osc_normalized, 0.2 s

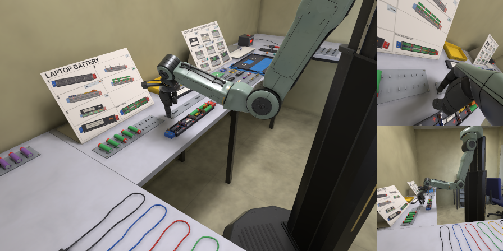R 458 -383 815, -4 6 -100, 1 -100 -6, 9, tips 19 36 149, 21 76 150, 8 52 89, -13 48 80. Base. Camera 509 555 1334, -13 -84 -54, -99 16 -2

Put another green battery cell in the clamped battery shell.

[0.201, 0.074, 0.002, -0.042, -0.048, -0.339, 0.84, 0.000, 0.000, 0.000, 0.000, 0.000, 0.000, 0.000, 0.000, 0.000, 0.000, 0.000, 0.000, 0.000, 0.000, 0.000]
